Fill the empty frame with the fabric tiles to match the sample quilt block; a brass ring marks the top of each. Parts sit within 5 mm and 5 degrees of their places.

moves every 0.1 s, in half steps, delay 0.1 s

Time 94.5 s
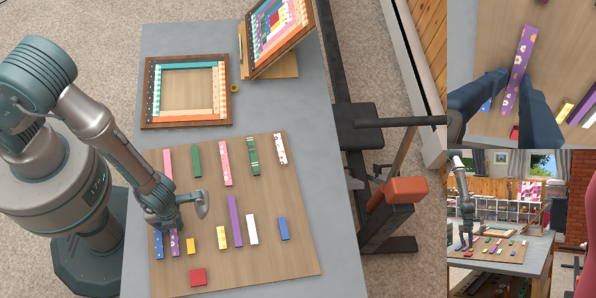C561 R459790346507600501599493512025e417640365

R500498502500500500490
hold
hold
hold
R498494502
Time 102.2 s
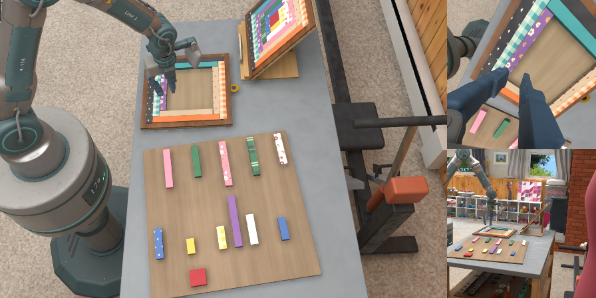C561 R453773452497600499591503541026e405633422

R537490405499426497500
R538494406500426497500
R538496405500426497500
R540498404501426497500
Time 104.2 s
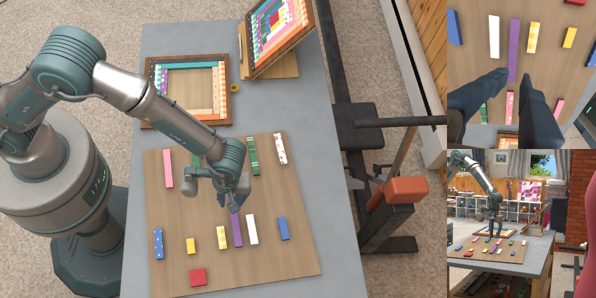C561 R494772354493600501400493502026e428646374

R510512477498486500500
R503512492
hold
hold
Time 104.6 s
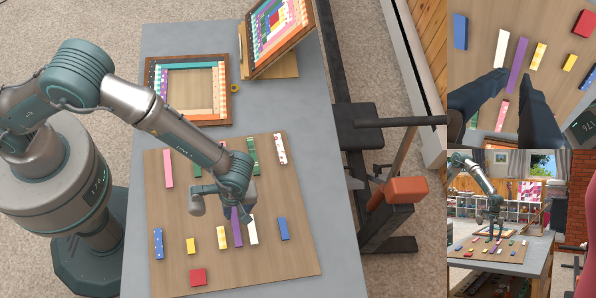C561 R497774348493600500401493488026e430649371

hold
hold
hold
R498498504
hold
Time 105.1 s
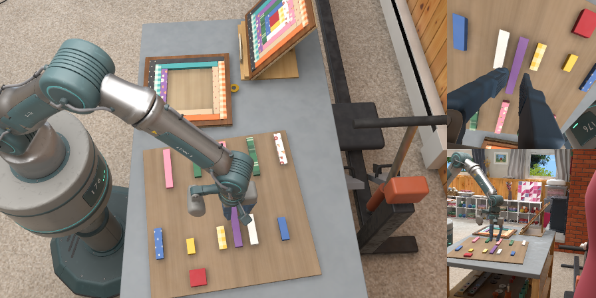C561 R497774348493600500401493488026e430649371

hold
hold
R500516500
R500534500
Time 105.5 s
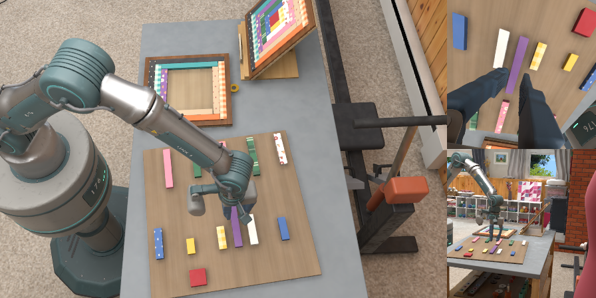C561 R497775348493600500401493488026e430649371

R500546500
R498546500
R498542502
R498532502
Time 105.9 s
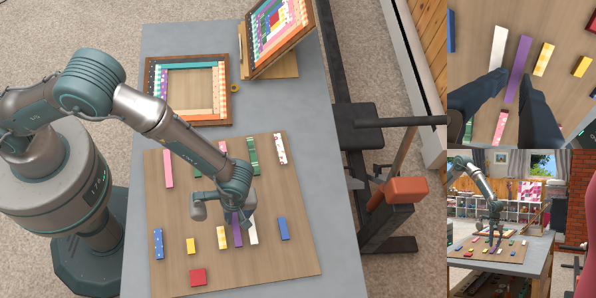C561 R497785348493600500401493488026e434654370

R498520502
R498512502
R498506500
hold
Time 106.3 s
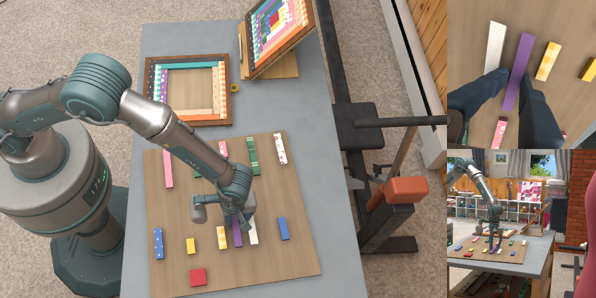C561 R497789348493600500401493488026e437657369

hold
R500496502
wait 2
R498498502500500500489
hold
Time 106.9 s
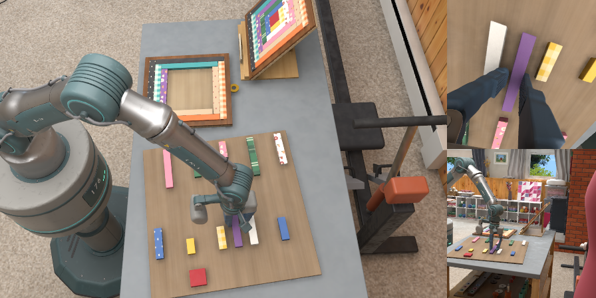C561 R497790348493600500401493488025e437657369

hold
hold
R498490500
R498470502498500500493
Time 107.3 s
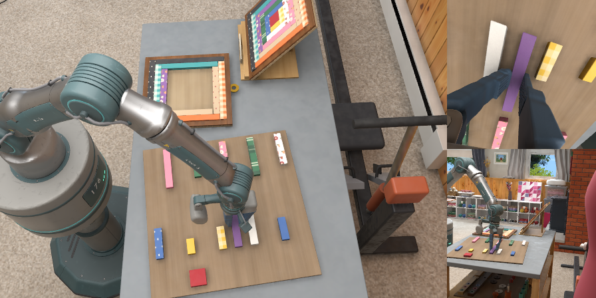C561 R497789348493600500401493488020e437657369

R494454517498494500504
R486452549500484500500
R479462576500476500500
R475476595500470500500
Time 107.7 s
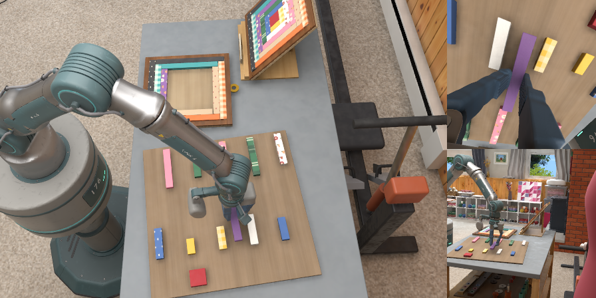C561 R496782352494600499402493483020e433652373

R474488603500466502500
R475496605502466501500
R472498605502466501500
R471498605502466501500
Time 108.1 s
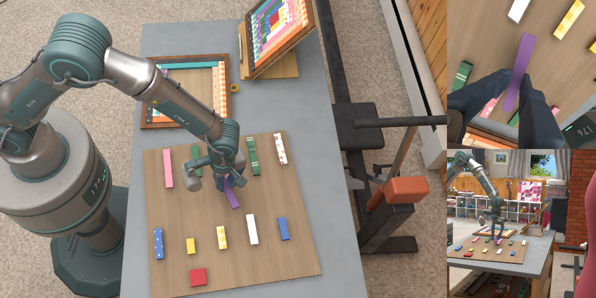C561 R491779373494600496409493460020e429645384

R472498605502466501500
R474498604502466501500
R473498604503466500500
R471498603503464500500
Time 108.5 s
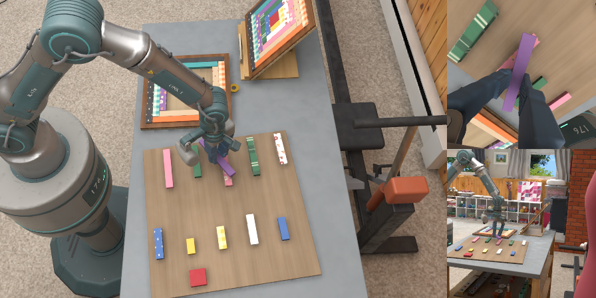C561 R485779396495600495422493438020e426642396

R473496603503464500500
R473496603500466500500
R472498604500466500500
R472498604503466500500
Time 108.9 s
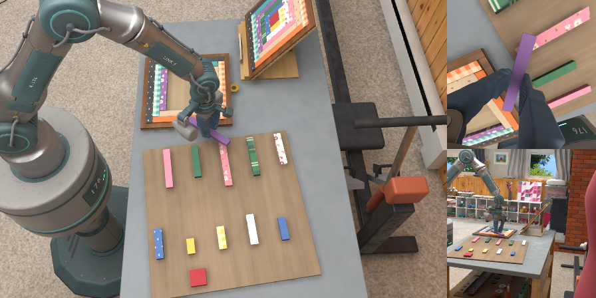C561 R480779418496600494441493420020e423641408

R472498602503466501500
R473498601503466501500
R473498603503466501500
R473496603503466501500
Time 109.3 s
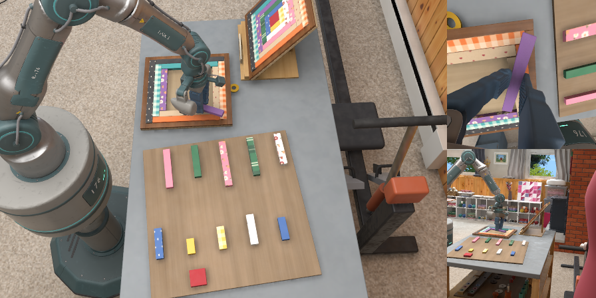C561 R474779441498600493463493407020e420641420

R473496603502466499500
R473498599502466500500
R475500590502470500500
R480502573502478500500
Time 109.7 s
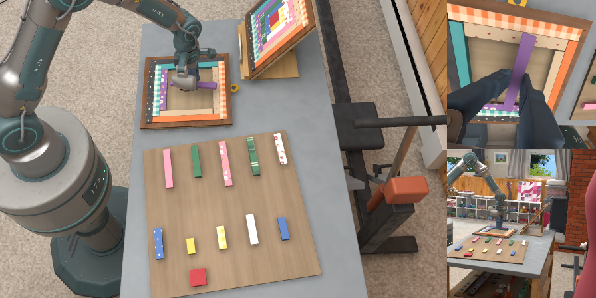C561 R469779463499600493488493401020e416644432

R485508553502486500500
R491514528502492500500
R496512512
hold
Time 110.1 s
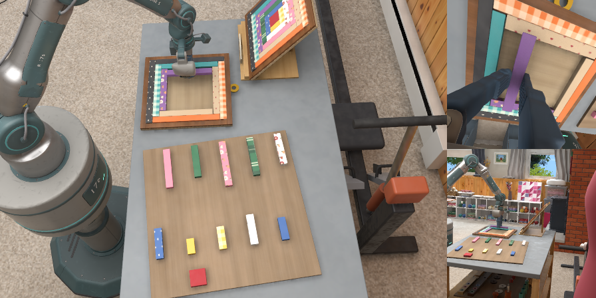C561 R466782475500600493501493400020e415647438

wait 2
R498498498
hold
R498498496
hold
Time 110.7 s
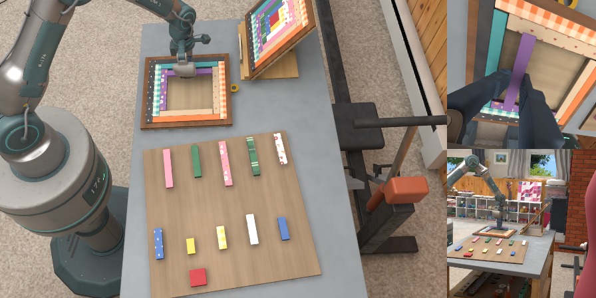C561 R466783475500600494501494400020e416647439

R498498496
hold
hold
R494506506504500506500
R494514512508502510500
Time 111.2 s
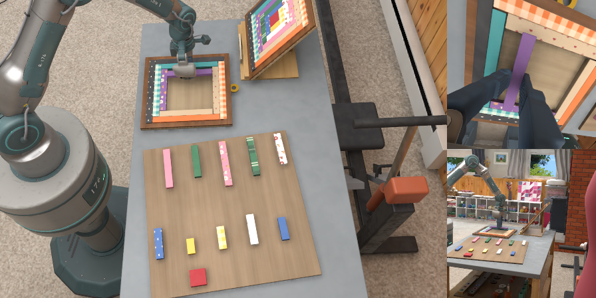C561 R466783475500600494501494400020e416647439

R496516510508502508500
R498512504
R500506498
R502504498500498496500
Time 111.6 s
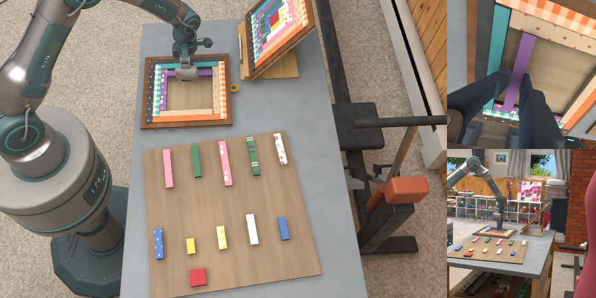C561 R465786477495600498500498400020e419650439

R500508498500498494500
R496512500500500492510
R498508500500500494505
hold
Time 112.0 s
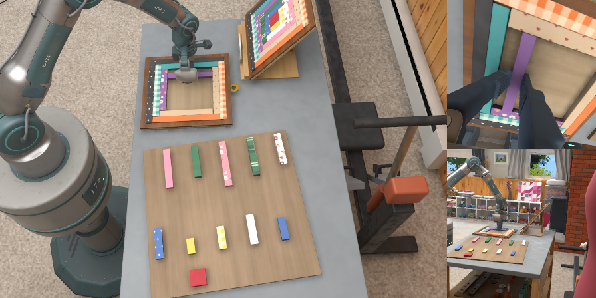C561 R465789477498600498501498400022e419651440

hold
R498498500502500500500
R498492498508500500500
R498486498514500498500
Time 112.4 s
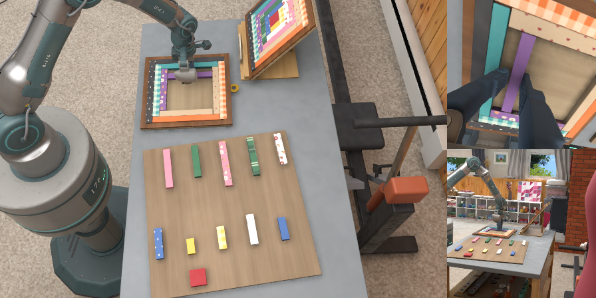C561 R466789477499600498501498400025e419651440

R498486510512498498500
R496494522
R497498526
R498498518
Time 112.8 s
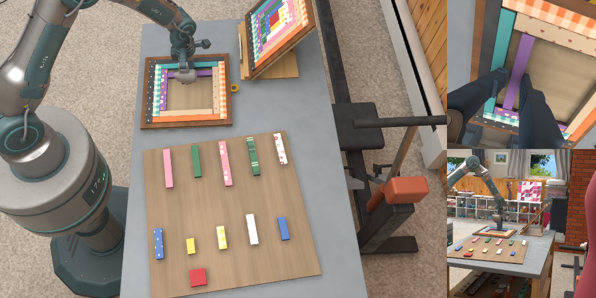C561 R465788479500600505502505400025e418649439

R498496510
R498496506
hold
hold
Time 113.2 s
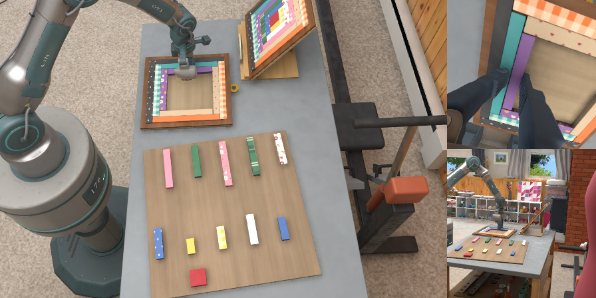C561 R465788482500600505502505400025e418650440

hold
R498496494
R498492490
R498476490500502500500
R498458490500504500503
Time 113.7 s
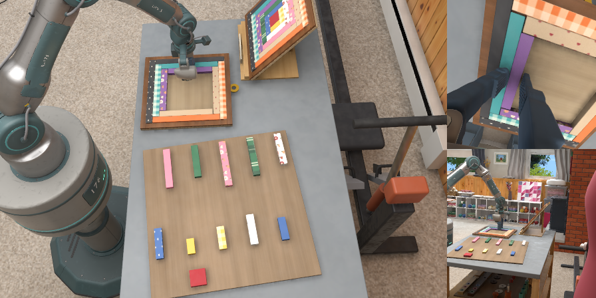C561 R466787482500600505502505400025e418649440

R504446476498516500500
R512442454498528500500
R520450427498538500500
R524464409496544500500
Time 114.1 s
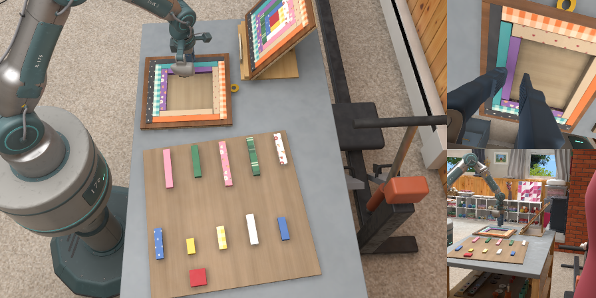C561 R467777477501600504490504401028e414643434

R526476402494548503500
R528484400495548503500
R529490398496546501500
R527496397496546500500
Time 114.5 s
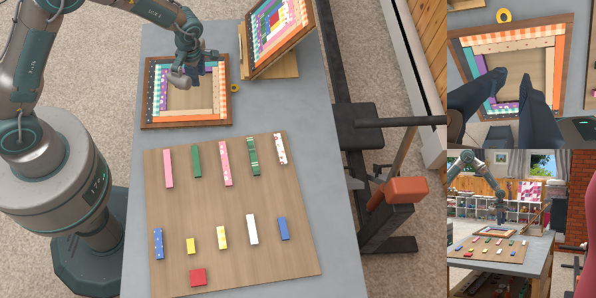C561 R473772457500600502457502410028e414639423

R526498397494548501500
R528498397495548503500
R529498397497546503500
R526498397497546503500
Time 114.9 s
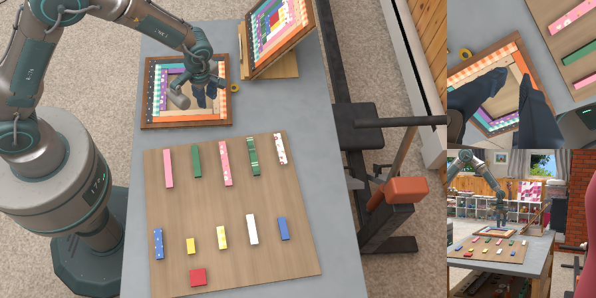C561 R479771435498600499428498430028e418638413

R525496398496546502500
R526498399496546502500
R526498402496546502500
R525500408498544504500
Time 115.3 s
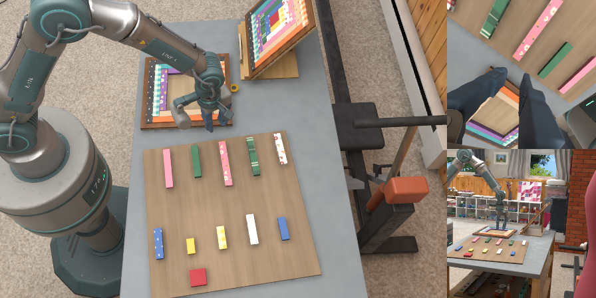C561 R485771413496600499409496459028e421639403

R520500420499536504500
R517504436498526501500
R510510461498516500500
R503514482
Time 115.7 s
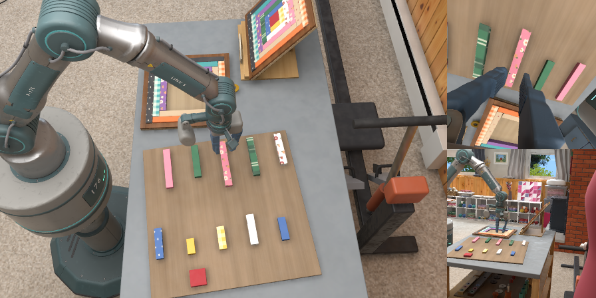C561 R490772396493600500401493485028e426642395

R499510494
hold
hold
hold
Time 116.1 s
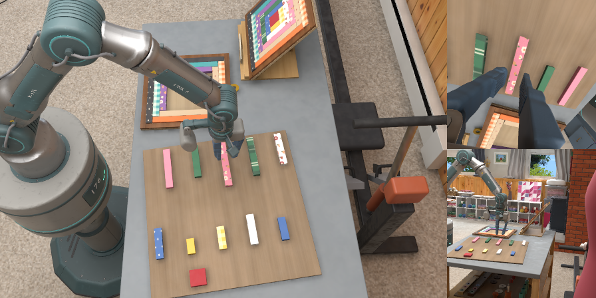C561 R491775394493600499401493488028e427643394

hold
hold
R498496502
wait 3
R498516498
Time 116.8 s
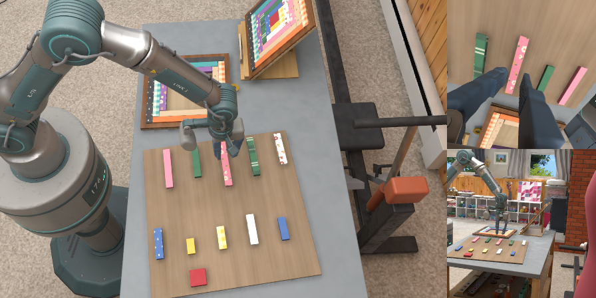C561 R491774394493600499401493488028e427643394

R498536498
R498546498
R498544500
R498538500
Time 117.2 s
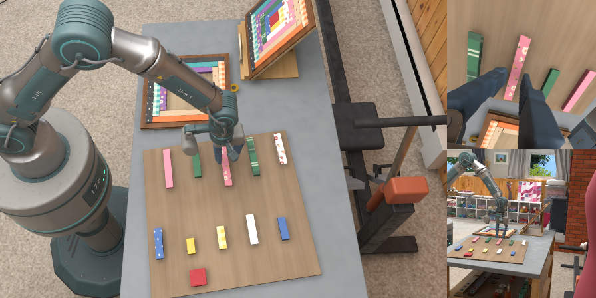C561 R491782394493600499401493488028e431646394

R498532500
R500522500
R500514500
hold
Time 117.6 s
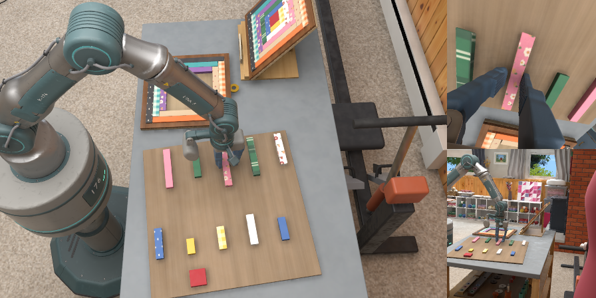C561 R491789394493600499401493488028e435650394

hold
hold
hold
R498498500500500500487
hold
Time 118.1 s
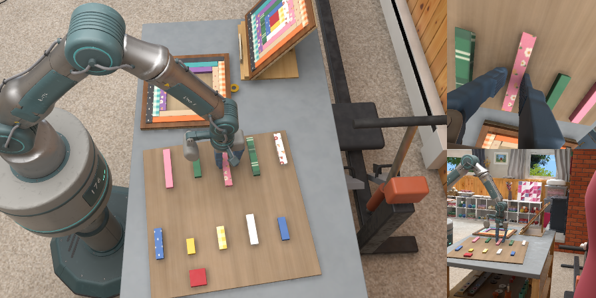C561 R491789394493600499401493488028e435651394

hold
hold
R498496498
R498480500500500500493
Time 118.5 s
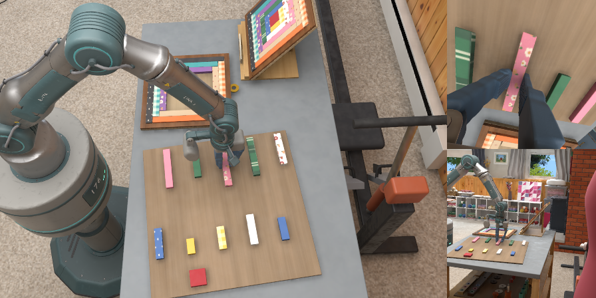C561 R491789394493600499401493488020e435651394

R495460505500502500504
R488452531
R480458560500502500500
R475472586500504500500
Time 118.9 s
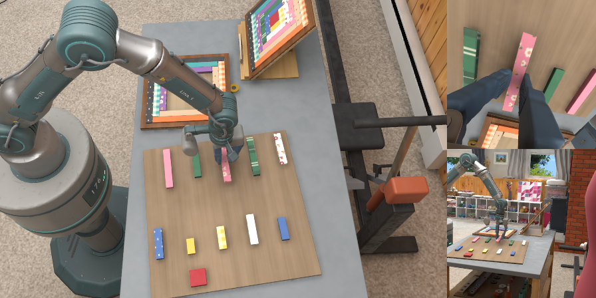C561 R490783396493600499401493489020e431647395

R470484597
R469494601502504500500
R472496600502506500500
R470498600
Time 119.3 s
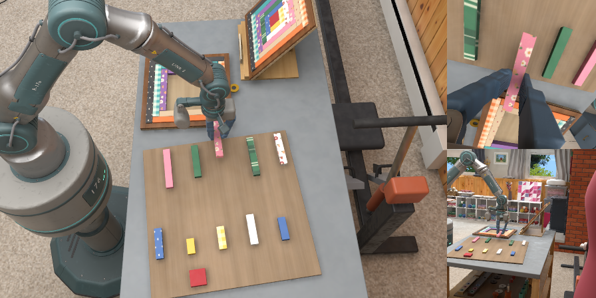C561 R485779416494600499401494491020e427643406

R470498600502504500500
R470498602502504500500
R471498600502506500500
R470498596
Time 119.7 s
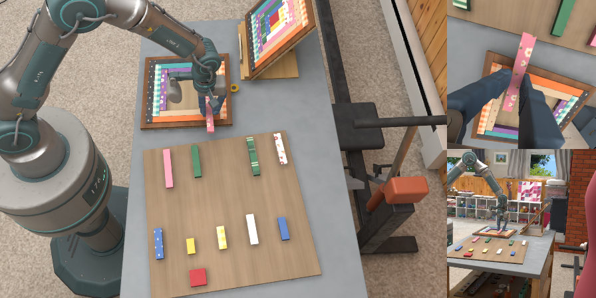C561 R479779438494600499400494495020e424644417

R472498591502504500500
R477500579502504500500
R480506563
R487512538
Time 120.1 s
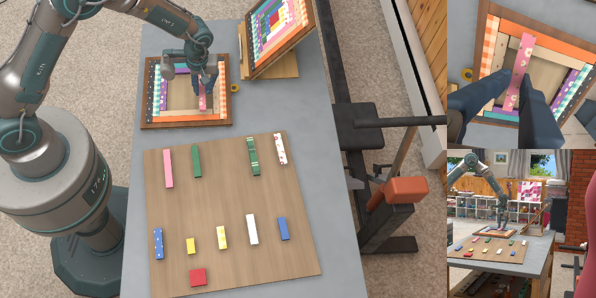C561 R474780458494600499400493498020e421645427

R494514518502502498500
R496508504
R496502500502500500500
hold
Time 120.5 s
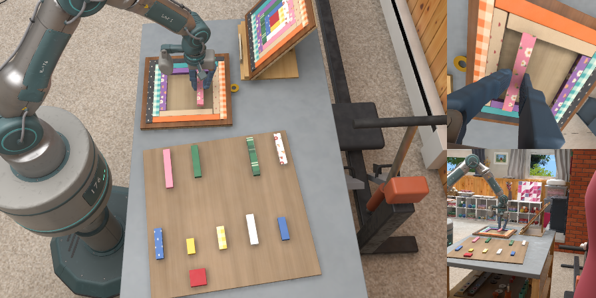C561 R472783463494600499400494499020e421647431

hold
R506504500506500496500
R510512502510500494500
R508514500
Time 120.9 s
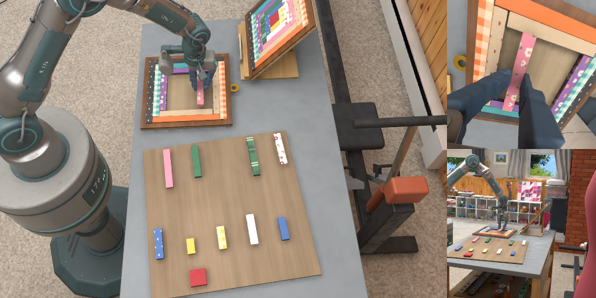C561 R473783464495600502400495499020e422647430

R502510498502500498500
R500506498500500498500
R498504496498500498500
R498508496494500500500
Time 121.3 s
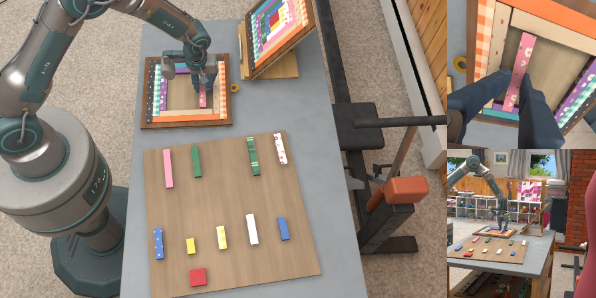C561 R474786464497600504400497499020e423649430

R498514498492500500510
R498510500494500500506
hold
hold
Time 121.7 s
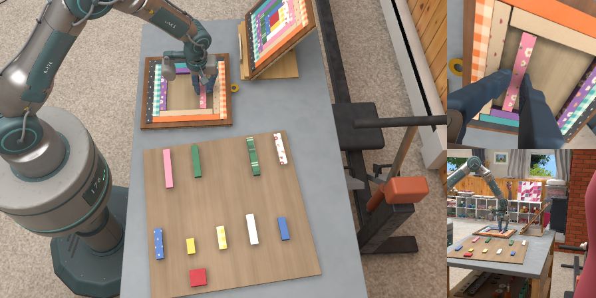C561 R474789464497600500400497499020e424651432

R496502498502500498500
R498494498500500492500
R498486498500500484500
R510488498
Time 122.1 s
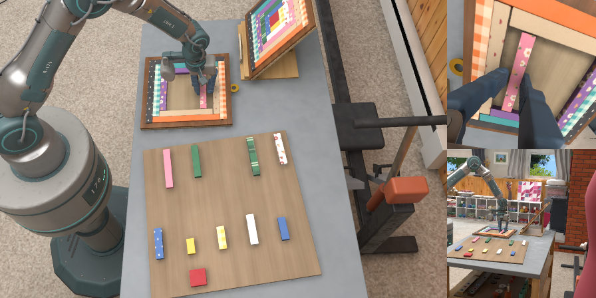C561 R474789463500600500400500499026e423650432

R522494498
R526498498500500500500
R518498498
R510496498
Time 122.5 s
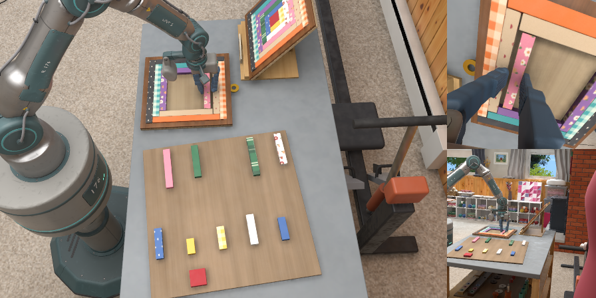C561 R478788463505600500400505499026e423649432

R506496500
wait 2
R500498498
R502498498
hold
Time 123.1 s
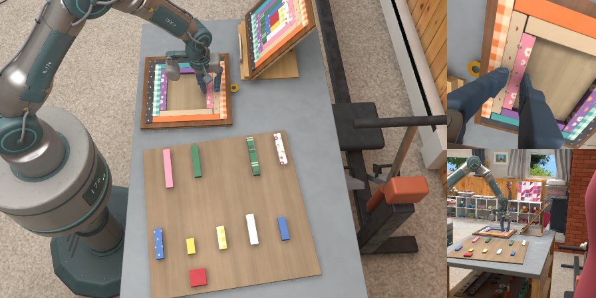C561 R480788463505600500400505499026e424650432

hold
R498496498
R494492498
R492476498
R492458494500500498503
R486444476500498500500
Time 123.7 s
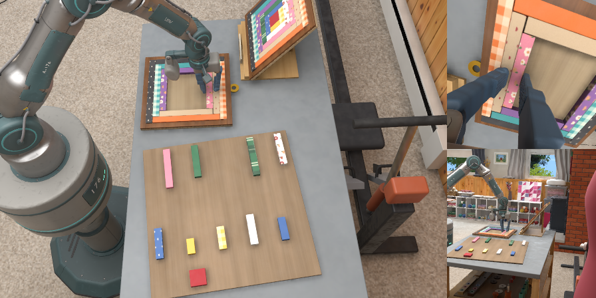C561 R479786463505600500400505499026e423649431

R477440454500496504500
R468450429
R461464415500498504500
R457476408500496506500
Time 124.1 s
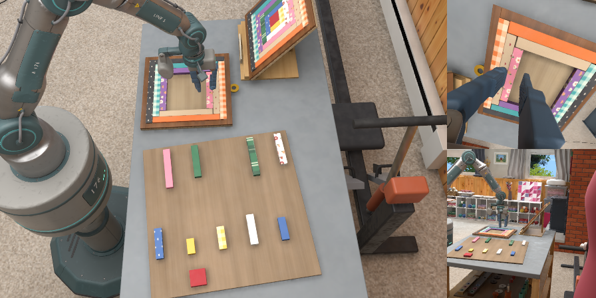C561 R475775454504600500400504497029e416640423

R456486406498496506500
R455492404498496506500
R456496403498496506500
R456496403498496504500
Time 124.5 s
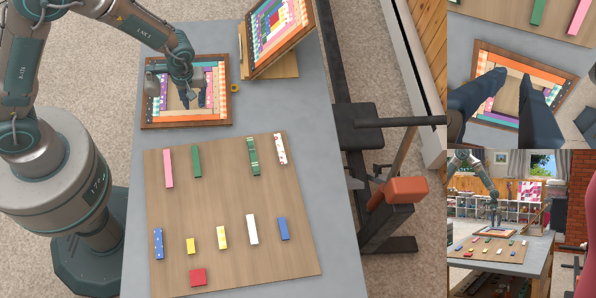C561 R466771435500600501400500494029e410633413

R455498404498496504500
R454498404498496506500
R457500404497496506500
R457498405498496504500
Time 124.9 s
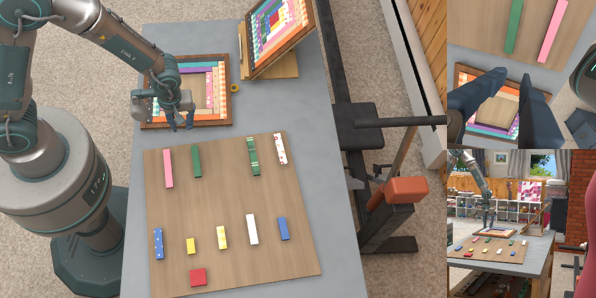C561 R457771415497600500400497491029e405629403

R459500411498498504500
R464502425498498504500
R473506440498498504500
R482510462
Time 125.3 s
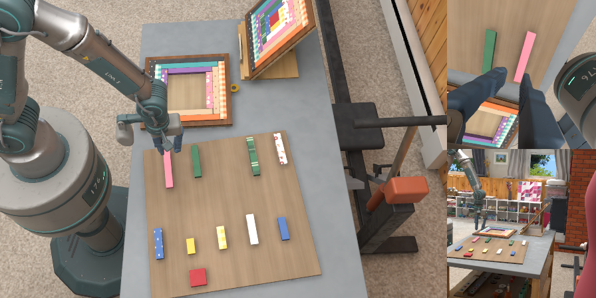C561 R449772396494600500401494489029e401627395

R492514481
R497510494
hold
hold
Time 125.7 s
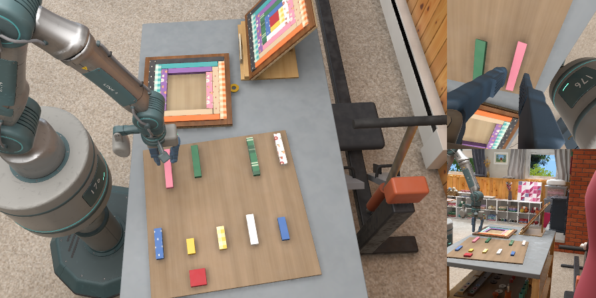C561 R447774391493600500401493488029e403627392

hold
R498516500
R498536500
R500546500
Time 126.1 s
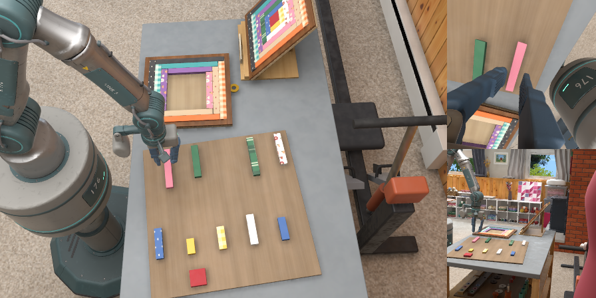C561 R447775391493600499401493488029e404628392

R500546500
R498540500
R498532500
R498522500
